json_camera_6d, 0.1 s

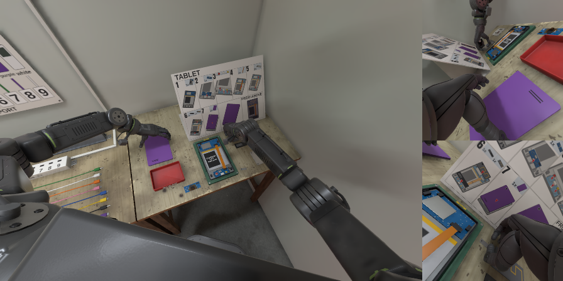R 78 -14 779, -2 54 84, -36 -79 50, 3, tips 14 28 90, 15 51 92, 5 36 62, -9 34 55, -18 33 50. L -247 11 732, 1 60 80, -93 29 -21, 81, tips 12 24 96, 18 -102 96, 3 -103 97, -10 -103 94, -24 -99 77. Base. Head 13 54. Camera 641, 0 -58 -82
{"right": {"position": [0.078, -0.014, 0.779], "rotation": [-0.933, 0.290, -0.212, -0.359, -0.789, 0.500], "gripper": 0.003, "thumb": [0.014, 0.028, 0.090], "index": [0.015, 0.051, 0.092], "middle": [0.005, 0.036, 0.062], "ring": [-0.009, 0.034, 0.055], "little": [-0.018, 0.033, 0.050]}, "left": {"position": [-0.247, 0.011, 0.732], "rotation": [0.355, 0.747, -0.563, -0.935, 0.289, -0.206], "gripper": 0.081, "thumb": [0.012, 0.024, 0.096], "index": [0.018, -0.102, 0.096], "middle": [0.003, -0.103, 0.097], "ring": [-0.010, -0.103, 0.094], "little": [-0.024, -0.099, 0.077]}, "base": [0.000, 0.000, 0.000], "head": [0.225, 0.950]}

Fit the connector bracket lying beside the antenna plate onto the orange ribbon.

{"right": {"position": [0.079, -0.012, 0.783], "rotation": [-0.939, 0.277, -0.202, -0.342, -0.793, 0.504], "gripper": 0.003, "thumb": [0.014, 0.029, 0.090], "index": [0.014, 0.051, 0.092], "middle": [0.005, 0.036, 0.062], "ring": [-0.009, 0.034, 0.055], "little": [-0.018, 0.032, 0.050]}, "left": {"position": [-0.247, 0.011, 0.732], "rotation": [0.355, 0.747, -0.562, -0.935, 0.289, -0.206], "gripper": 0.081, "thumb": [0.012, 0.024, 0.095], "index": [0.018, -0.102, 0.096], "middle": [0.003, -0.103, 0.097], "ring": [-0.010, -0.103, 0.094], "little": [-0.024, -0.100, 0.076]}, "base": [0.000, 0.000, 0.000], "head": [0.224, 0.950]}
